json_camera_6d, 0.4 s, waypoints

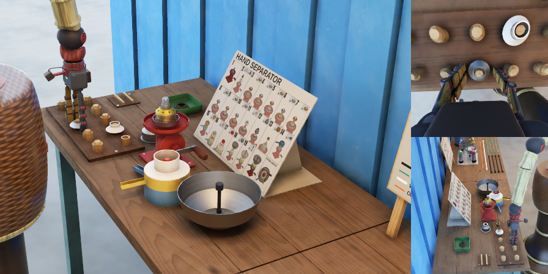R -404 -52 2175, -1 90 44, 48 39 -78, 72. Camera 956, 1 -89 -45
{"arm": {"position": [-0.404, -0.052, 2.175], "rotation": [0.876, -0.205, 0.437, 0.482, 0.389, -0.785], "gripper": 0.072}}

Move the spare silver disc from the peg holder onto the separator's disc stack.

{"arm": {"position": [-0.404, -0.052, 2.174], "rotation": [0.876, -0.206, 0.436, 0.483, 0.389, -0.785], "gripper": 0.048}}
